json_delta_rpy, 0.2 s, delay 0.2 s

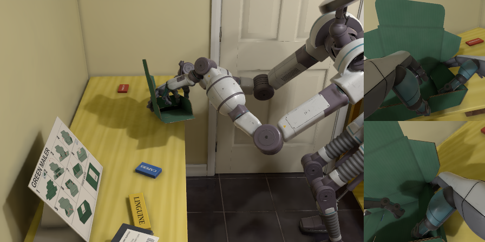R 909 -122 867, -1 95 -31, 96 -7 -27, 119, tips 22 -10 152, 31 143 148, 6 131 154. L 865 -67 918, 15 -20 -97, -98 -15 -13, 61, tips 7 3 151, 30 -78 155, 6 -78 155. Base. Camera 835 1729 1902, 0 -85 -52, -100 1 -1

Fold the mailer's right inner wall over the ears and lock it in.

{"right": {"grip": 0.94}, "left": {"position": {"x": -4.2, "y": 2.9, "z": -4.5}, "grip": 0.38}}
